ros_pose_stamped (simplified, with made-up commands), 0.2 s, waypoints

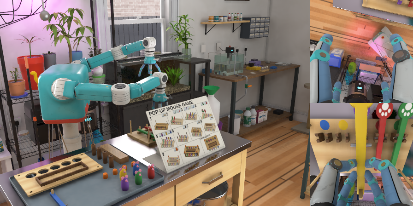R 568 -199 1050, -1 0 -100, -98 18 1, 20, tips 0 -18 123, 16 0 122, 0 15 123, -18 0 122. L 542 94 1226, 0 0 -100, 0 -100 0, 126, tips 0 73 123, 73 0 123, 0 -73 123, -73 0 123. Base. Camera 351 -1855 1625, 11 95 -29, 99 -12 -2
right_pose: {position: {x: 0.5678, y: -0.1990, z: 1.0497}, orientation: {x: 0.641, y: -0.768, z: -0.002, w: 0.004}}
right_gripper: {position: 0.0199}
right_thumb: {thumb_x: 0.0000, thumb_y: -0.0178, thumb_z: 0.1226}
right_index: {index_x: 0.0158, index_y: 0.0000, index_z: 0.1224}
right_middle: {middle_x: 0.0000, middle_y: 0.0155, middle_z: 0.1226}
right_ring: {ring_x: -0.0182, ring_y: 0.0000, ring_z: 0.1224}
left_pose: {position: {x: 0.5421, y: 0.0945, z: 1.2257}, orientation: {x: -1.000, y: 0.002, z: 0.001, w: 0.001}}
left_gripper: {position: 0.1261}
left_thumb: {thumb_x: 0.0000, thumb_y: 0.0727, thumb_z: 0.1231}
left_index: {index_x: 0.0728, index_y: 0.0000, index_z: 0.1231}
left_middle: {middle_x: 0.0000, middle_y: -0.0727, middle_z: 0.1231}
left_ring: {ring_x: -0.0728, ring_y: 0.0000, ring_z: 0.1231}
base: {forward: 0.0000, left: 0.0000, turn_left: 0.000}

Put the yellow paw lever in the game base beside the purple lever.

right_pose: {position: {x: 0.6010, y: -0.1752, z: 1.0273}, orientation: {x: 0.641, y: -0.768, z: 0.001, w: 0.001}}
right_gripper: {position: 0.0052}
right_thumb: {thumb_x: 0.0000, thumb_y: -0.0058, thumb_z: 0.1167}
right_index: {index_x: -0.0032, index_y: 0.0020, index_z: 0.1114}
right_middle: {middle_x: -0.0020, middle_y: -0.0040, middle_z: 0.1116}
right_ring: {ring_x: -0.0012, ring_y: 0.0020, ring_z: 0.1144}
left_pose: {position: {x: 0.5419, y: 0.0946, z: 1.2257}, orientation: {x: -1.000, y: 0.002, z: 0.001, w: 0.000}}
base: {forward: -0.0002, left: -0.0001, turn_left: 0.000}
